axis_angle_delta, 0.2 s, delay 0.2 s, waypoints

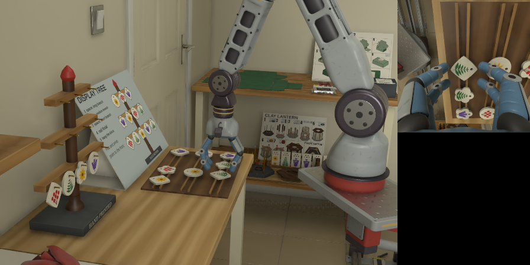R 573 -255 50, 1 -1 -100, 87 -50 1, 55, tips 19 -35 147, 18 36 147, -18 36 147, -18 -35 147. Base. Camera 1152 1109 614, -33 -89 -30, -94 34 2

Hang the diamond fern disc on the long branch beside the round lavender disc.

position: 0.1 0.0 -1.4; rotation: -0.85 -0.52 0.10 0.5; gripper: 4.6; thumb: 0.0 0.5 -0.1; index: 0.0 -0.7 -0.1; middle: 0.0 -0.7 -0.1; ring: 0.0 0.7 -0.1
base: 0.0 0.0 0.0
